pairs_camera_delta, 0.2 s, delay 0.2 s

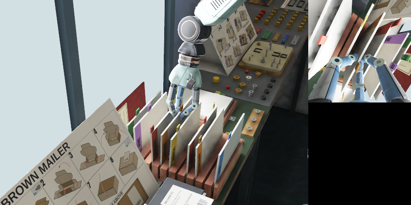R 72 34 1272, -16 95 27, -89 -26 38, 1, tips 0 -11 146, 4 4 146, -6 5 145. Base. Camera 894, 0 -83 -56

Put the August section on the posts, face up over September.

position x=+7 y=-52 z=-19 grip=+22 thumb thumb_x=+0 thumb_y=+23 thumb_z=-16 index index_x=-26 index_y=-17 index_z=-24 middle middle_x=+25 middle_y=-16 middle_z=-21
